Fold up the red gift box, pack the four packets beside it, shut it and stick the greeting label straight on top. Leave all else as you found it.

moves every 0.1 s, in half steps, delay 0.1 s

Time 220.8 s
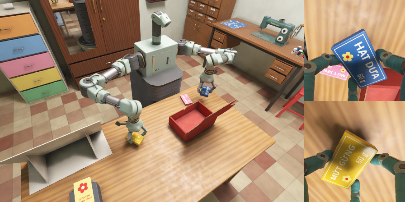C546 R481707380500600500547500588066t500450647i531520646m469520646e420643415 L596691463500600500595500468063t500549647i527481646m472480646e644651513

Rt500518497 L455498387500416500500
Rt500517497i490491496m511491496 L456498389498416499500e436498408
Rt500515498i497491498m503492499e505500497 L456498389498416499500m502508498e432488411
Rt500512498i504492500m496493500 L455498387498416499500t500488498i499507499m503509498e427488416
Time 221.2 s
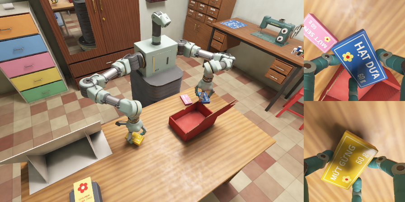C546 R481707380500600500547500588057t500451647i523520644m477520644e420643415 L589691444500600501599500516063t500550647i527481645m471480646e635652496

Rt500509499i507494501m493494501 L454502381498428500500
Rt500508499i508495501m492495501 L449514370498448500500
Rt500507499i508497501m492496501 L455544387498470500500m503509498
Rt500509499i503495500m497495500 L470586425t500487499m502510498
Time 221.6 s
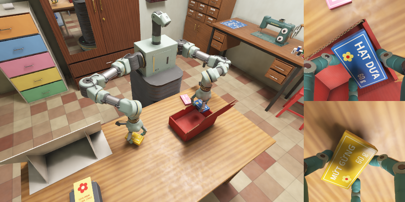C546 R481707380500600500547500588064t500450647i529520646m471520646e420643415 L581692423500600501585500553063t500550646i527481645m471480646e621650481

Rt500513498i496492498m504492498 L486608468e473566482
Rt500517498i490488496m510488496 L499606494e493562497
Rm510488496 L500580502i499507499e499550504
Rm509489497 L501556504t500486498i499508499m503510498
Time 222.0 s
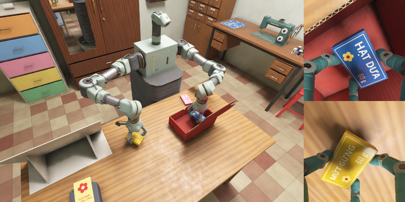C546 R481707380500600500547500588064t500451646i529519646m471519646e420643415 L579709416500600501583500556063t500550647i527481645m471481646e614658476

Rt500516498i495490498m507490497 L499534502
Rt500516498i498492499m504490498
Rt500515498i500493499m503490498
Rt500514498i500493499m502491498
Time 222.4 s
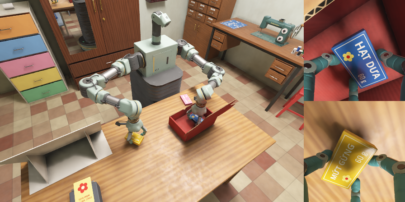C546 R481707380500600500547500588062t500450647i527518645m472519645e420643415 L578715416500600500583500556062t500550647i527482645m471481645e614664476

hold
Ri501493500m501491499
Lt500489499i499504500m503505499
Lt500496500i500502500m501503500
Lt500501500i501500500m499500500
Ri501493499 Lt500502500i502499500m498499500
Rt500513499m500491499 Lt500503500i503499500m497499500
Ri502494500 Lt500504500i504498500m496498500
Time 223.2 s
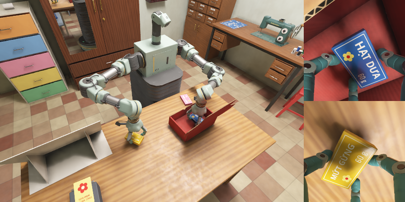C546 R481707380500600500547500588063t500450647i528518646m472520646e420643415 L578715416500600500583500555065t500552647i528481646m471480646e614664476

L501498504t500511500i519491501m481491501
Lt500517500i525488501m476489501
Lt500512500
Lt500504500
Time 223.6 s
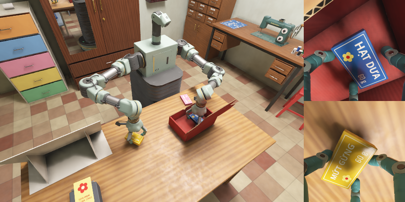C546 R481707380500600500547500588063t500450647i528519646m471519646e420643415 L578715416500600500583500555095t500563647i543473647m455473647e614664476

Lt500496500i505498500
hold
Li501500500
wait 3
L500492502
L500468502
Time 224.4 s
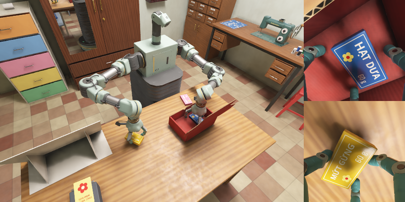C546 R481707380500600500547500588063t500450647i528519646m471519646e420643415 L578715416500600500583500555112t500564647i555468647m445468647e614664476

L501434504
L498388511
R501492504 L494360526500504500500
R510476506500504500500 L484380573500512500500
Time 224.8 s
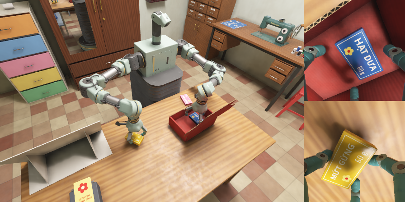C546 R481707380500600500547500588063t500450647i528519646m471519646e420643415 L578707416500600500583500555112t500564647i555468647m445468647e615658476

R523454509500508500500 L474422625500520500500
R551426517500516500500 L464468671500526500500
R580406527500522500500 L460490692500530500500
R616416539500528500500e548468477 L461516688502532500500e547542544
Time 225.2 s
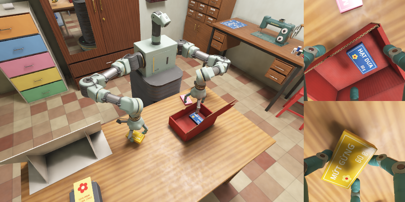C546 R484702381500600500550500586063t500450647i528519646m471519646e422640414 L574691432500600499588500548112t500564647i555468647m445468647e622649482

R644444547500532500500e613460455 L465542668502530500500
R664476550500532500500 L474564625504522501500
R674490550500532502500 L482570580
R675496554500532500500 L491554543
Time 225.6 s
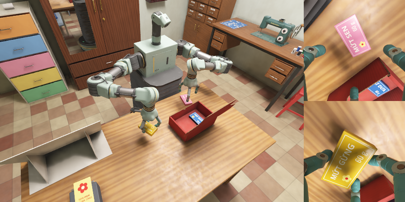C546 R505691388500600500564500577063t500450647i528519646m471519646e438634408 L568696460501600499595500532112t500564647i555468647m445468647e629656489

R675498556500532500500
R673496556500530498500 L498508509500500500500
R673498554500528498500
R668508553500522498500
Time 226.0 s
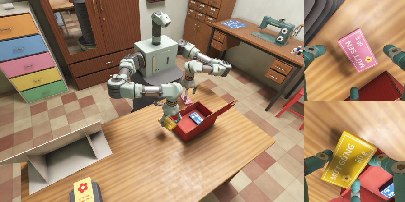C546 R534691396499600500577501564063t500450647i528519646m471519646e465633403 L567703465500600500595500531112t500564647i555468647m445468647e629662490

R660524551500514498500
R620560538
R569594523
R525608509i503494499m500492499
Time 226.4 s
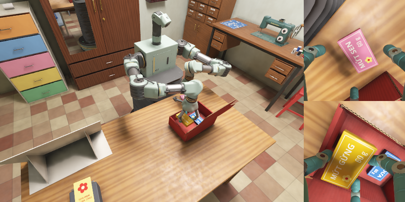C546 R561694405500600500583500556063t500450647i528519646m471519646e491635405 L567703465500600500595500531112t500564647i555468647m445468647e629662490

R503598503t500512498
R496570501
R496548501t500514498i501493499m502491498
R498526500i500492499m502490498
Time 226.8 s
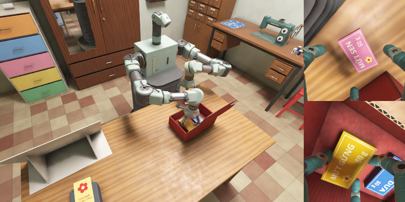C546 R564711406500600500583500555063t500450646i528518645m471519646e494646404 L567703465500600500595500531112t500564647i555468647m445468647e629662490

Rt500515498m503490498
Rm502490498
hold
hold
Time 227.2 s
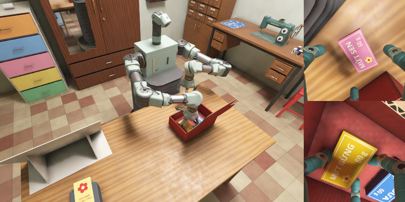C546 R564715406500600499583500556062t500450646i528518645m472519645e494649404 L567703465500600500595500531112t500564647i555468647m445468647e629662490

Rt500509499i500496499m502495499 L500526500t500493500i495503500m506503500
Rt500502500i500499500m500499500 L502550500500502500500t500488500i491506500m510506500
Rt500499500i501501500m499501500 L502570501i490506500m510506500
R500494502t500498500i503501500m497501500 L502566501t500493500i490506500m510506500
R499474502t500497500i504501500m496501500 L500546502t500496500i490506500m510506500
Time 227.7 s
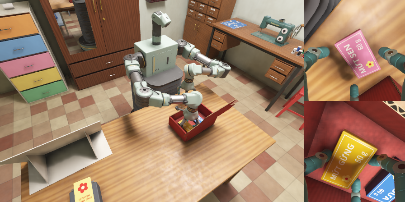C546 R564715406500600500583500556064t500448646i528519645m472520645e494649404 L567709465500600500595500530093t500554647i548473647m453473647e629667491

R499446502t500494500i509504501m491503501 L499522502t500496500i491505500m509505500
R499402502t500486500i520510501m480509501 Lt500495500i496502500m504503500
R491372504500498500500t500484500i523512501m477511501 Lt500491500i496502500m503502500
R468358512500488500500t500491500 Lt500495499i493504498m507504498
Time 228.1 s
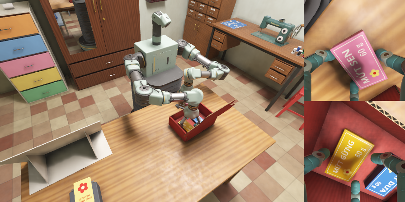C546 R564708406500600500583500556083t500441647i537523646m462524646e494644404 L567715465500600500595500530076t500550647i538478647m462478647e629671492

R435364521500474502500t500499500 Lt500489498i485510496m516510496
R402380531500460502500t500504500 Lt500484497i479514493m522514493
R379394536500452502500t500504500 Lt500483497i484512495m516512495
R370404540500448500500i501500500m499500500 Lt500480496i489513496m510513496
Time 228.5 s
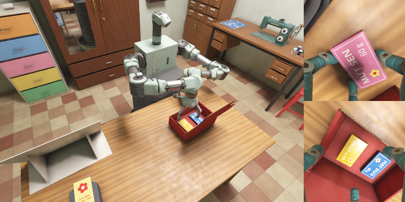C546 R556686408500600499576500565113t500433647i554532647m446532647e486629405 L567716465500600500595500530062t500549647i528480645m472480645e629671492

R366408543500446500500 L498494500t500483497i500511499m500511499
R366410543500446502500 L500480502t500486498i507509501m494510501
R366410543500448502500 L500462502t500489499i509507502m492507502
R370410540500454502500 L500450502t500491499i508505501m492505501
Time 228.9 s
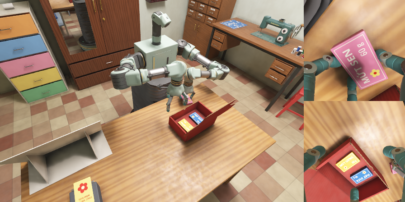C546 R534670414501600499554500584112t500436647i555532647m445532647e465620406 L567715465500600500595500530057t500549647i524481644m477481644e629670492

R378416539500462502500 L499448502t500492499i506504501m493504501
R400430531500476502500 L499462502t500490499i502506500m497506500
R426448525 Lt500484498i498509499m502510499
R458468516 Lt500481497i494512497m506512497
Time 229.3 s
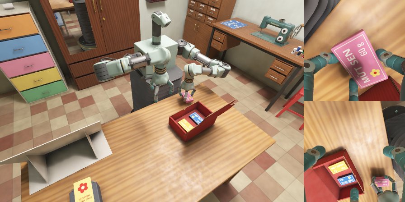C546 R514657420501600499533501595112t500436647i555532647m445532647e446613413 L567707465500600500595500530066t500550647i531480646m469480646e630665491

Lt500483498m506512497
Lt500485498i496511498m504511498
Lt500486498i498510498m502510498
Li499509498m501509498
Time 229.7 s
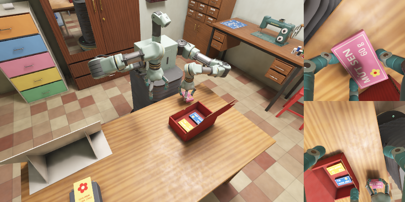C546 R509653422501600499531500595112t500436647i555532647m445532647e441612415 L567707465500600500595500530064t500549647i530482646m470482646e630665491

Lt500487498
L501484498500498500500i492505498m508505498
L502458489500494500500t500486498i491506497m509506497
L508428465500486500500t500484498i490507497m510507497
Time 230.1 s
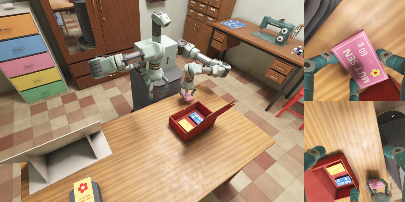C546 R509653422500600499531500595112t500436647i555532647m445532647e441612415 L567707465500600500595500530064t500550647i530482646m470482646e630664491

L515406431500478500500t500485498i494508497m506509497
L524412392500472500500t500487498i499508499m501508499
L532442355498470500500t500489499i503507500m497507500
L537474331498470500500t500490499i505506501m496506501
